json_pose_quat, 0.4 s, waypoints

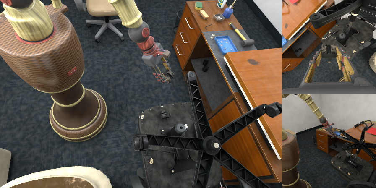R 655 219 1050, 52 22 -83, 7 -97 -22, 48. Camera 783 -298 1729, -22 45 -87, 82 56 9
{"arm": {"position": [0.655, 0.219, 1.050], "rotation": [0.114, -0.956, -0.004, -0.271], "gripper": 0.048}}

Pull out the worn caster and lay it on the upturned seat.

{"arm": {"position": [0.620, 0.149, 0.928], "rotation": [0.166, -0.942, -0.055, -0.288], "gripper": 0.039}}
